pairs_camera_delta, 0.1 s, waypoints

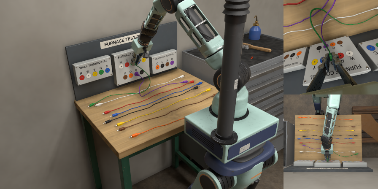R -38 -188 1631, -25 49 83, -85 30 -44, 11. Base. Camera 785, -6 -87 -48

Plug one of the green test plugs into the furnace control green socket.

position x=+2 y=+1 z=-2 rotation rx=-0.4 ry=+0.2 rz=-0.2 grip=+11 | base forward=+0 left=+0 turn_left=+0.0
